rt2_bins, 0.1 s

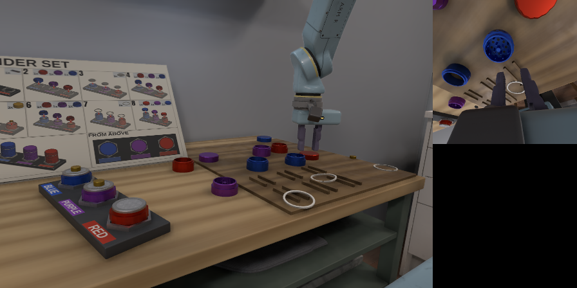R 529 -100 63, -1 1 -100, -43 -90 0, 25. Base. Camera 73 430 206, 83 -51 -21, -52 -85 2

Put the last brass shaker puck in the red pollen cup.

0 127 107 126 128 127 131 167 128 128 128
